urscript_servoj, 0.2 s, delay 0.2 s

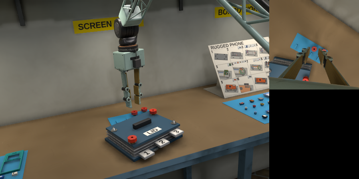R joints 83 46 82 0 52 -15, 140 -892 878, 0 0 -100, -93 -38 0, 41. Torso joints 27. Base. Camera 442 106 1277, -29 -91 -31, -94 33 -9
servoj([1.4490, 0.8090, 1.4279, 0.0018, 0.9039, -0.2658])
rq_move(195)
set_torso([0.027])
set_base([0.000, 0.000, 0.0000])

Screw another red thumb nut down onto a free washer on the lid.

servoj([1.4500, 0.8382, 1.4432, 0.0019, 0.8595, -0.2664])
set_base([0.000, 0.000, -0.0003])
